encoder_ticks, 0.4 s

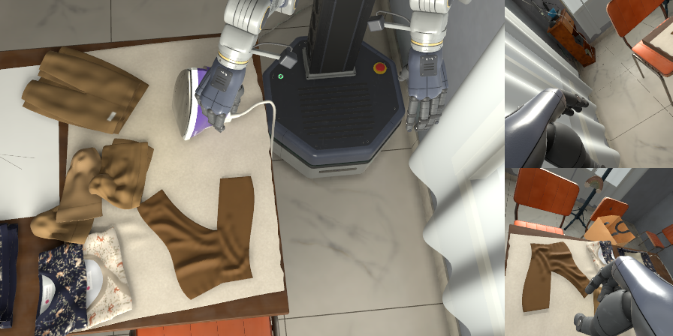R joints 29 15 -4 114 -5 -92 10, 438 -383 273, 2 1 -100, 81 -59 1, 18, tips 15 24 124, 15 71 125, 6 44 74, -10 40 66, -21 39 60. L joints -35 18 -7 107 -22 -95 34, 428 -5 254, 0 0 -100, -100 0 0, 96, tips 15 12 123, 21 -106 124, 4 -106 125, -13 -107 122, -28 -104 102. Torso joints 686. Camera 946 -378 1320, -35 3 -94, 9 100 0
2373,2224,2007,3350,1992,996,2157,18,15,24,124,15,71,125,6,44,74,-10,40,66,-21,39,60,1653,2249,1970,3269,1801,963,2435,96,15,12,123,21,-106,124,4,-106,125,-13,-107,122,-28,-104,102,686

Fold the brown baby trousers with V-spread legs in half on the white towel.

2265,2366,1975,3103,1825,1038,2447,14,15,23,124,15,68,125,7,44,74,-10,40,66,-21,39,60,1653,2249,1970,3269,1801,963,2435,96,15,12,123,21,-106,124,4,-106,125,-13,-107,122,-28,-104,102,686
